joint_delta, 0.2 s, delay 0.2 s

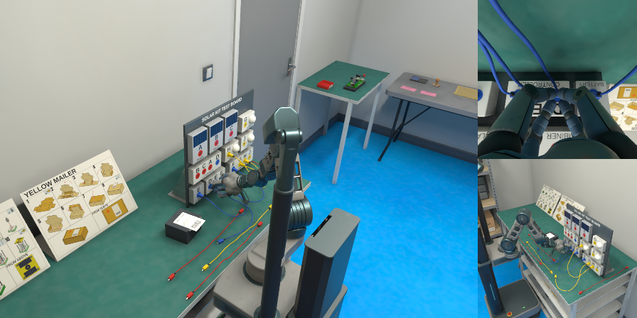R joints 92 -57 24 135 -33 -24 -83, 516 -282 82, 83 3 -56, 38 72 59, 11, tips 0 -14 158, 13 0 160, 0 16 158, -16 0 157. Torso joints 585. Base. Camera -444 914 1214, 49 -69 -53, -80 -60 4

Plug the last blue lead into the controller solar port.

R491502498496506501509489t500504498i484500492m500500499r500500500
